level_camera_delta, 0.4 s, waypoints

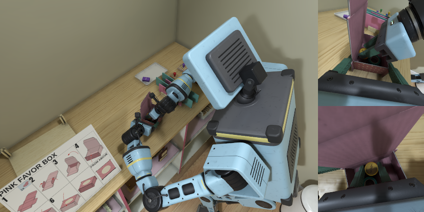R -68 1015 757, -49 82 32, 55 0 84, 37. L -69 1003 701, 38 50 78, 90 -1 -43, 92. Base. Camera 1867, -1 78 63, 100 1 0

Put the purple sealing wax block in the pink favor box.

R500506500500500499515 L500501500500500500490 B500500500
